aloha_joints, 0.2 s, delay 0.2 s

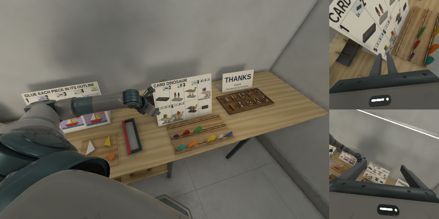R joints 26 47 48 128 -58 89 -16, 396 -360 646, 50 86 -7, 85 -48 21, 128. L joints 25 61 -45 127 -141 67 42, 550 312 158, 52 -15 -84, -26 -96 1, 17. Torso joints 855. Base. Head 27 49. Camera 123 35 776, 58 30 -76, 46 -89 0
[0.445, 1.070, -0.792, 2.213, -2.465, 1.169, 0.731, 0.13, 0.460, 0.814, 0.829, 2.226, -1.014, 1.552, -0.283, 1.00, 0.855, 0.000, 0.000, 0.000, 0.478, 0.862]

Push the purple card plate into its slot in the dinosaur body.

[0.499, 0.991, -0.892, 2.243, -2.399, 1.117, 0.461, 0.13, 0.461, 0.814, 0.829, 2.226, -1.014, 1.551, -0.283, 1.00, 0.855, 0.000, 0.000, 0.000, 0.477, 0.861]
